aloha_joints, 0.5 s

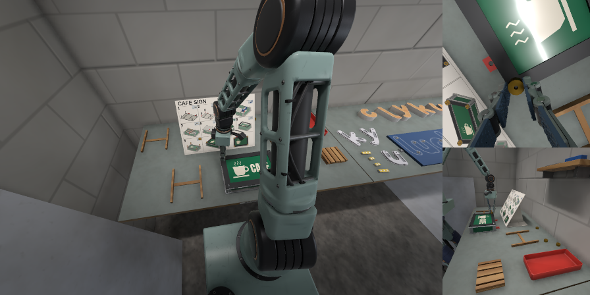R joints 6 27 14 120 -11 34 119, 438 50 88, 0 1 -100, -97 23 1, 24. Torso joints 379. Base. Head -8 50. Camera -5 124 691, 63 -9 -77, -15 -99 0
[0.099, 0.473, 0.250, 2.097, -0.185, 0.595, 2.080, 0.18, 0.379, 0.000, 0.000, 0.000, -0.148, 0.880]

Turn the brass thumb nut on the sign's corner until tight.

[-0.108, 0.460, 0.012, 2.104, -0.011, 0.578, 2.858, 0.29, 0.379, 0.000, 0.000, 0.000, -0.147, 0.879]
